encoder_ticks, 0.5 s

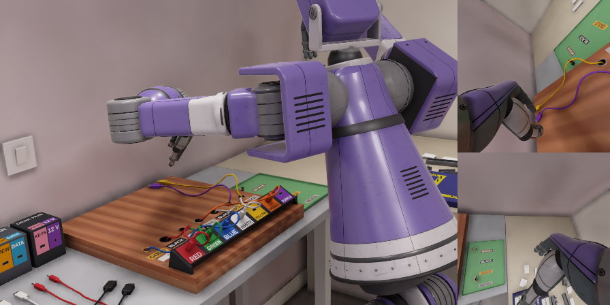R joints 135 27 -98 18 -87 105 -171, 562 -368 437, -44 18 -88, 83 -29 -47, 96, tips 15 -12 123, 21 106 124, 4 106 125, -13 107 122. L joints 102 42 -92 97 52 -51 12, 599 129 166, 32 28 -91, -67 74 -1, 16, tips 15 -25 124, 15 -69 126, 6 -43 74, -10 -40 66. Torso joints 490. Base. Camera -771 824 645, 80 -52 -29, -55 -83 -5
3584,2357,928,2249,1056,3245,107,96,15,-12,123,21,106,124,4,106,125,-13,107,122,3204,2527,998,3153,2642,1469,2185,16,15,-25,124,15,-69,126,6,-43,74,-10,-40,66,490,0,0,2048

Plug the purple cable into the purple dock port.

3585,2357,928,2248,1057,3246,107,96,15,-12,123,21,106,124,4,106,125,-13,107,122,3131,2327,979,2803,2474,1548,2197,16,15,-25,124,15,-69,126,6,-43,74,-10,-40,66,490,0,0,2048
